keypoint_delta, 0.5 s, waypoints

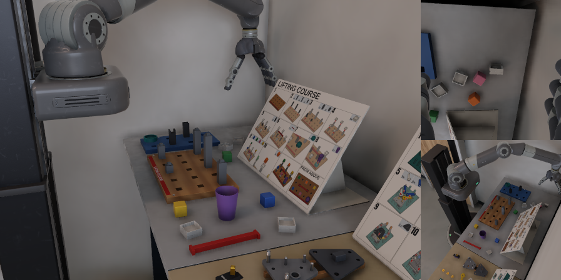R 154 268 1492, 3 100 1, 95 -3 31, 152, tips 0 -93 176, 30 91 178, 0 91 178, -30 91 178. Base. Camera 1282, 0 32 95, 100 1 0

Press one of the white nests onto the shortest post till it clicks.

R505516495526499508472500491t500517500i500479500m500479500r500478500 B500500500
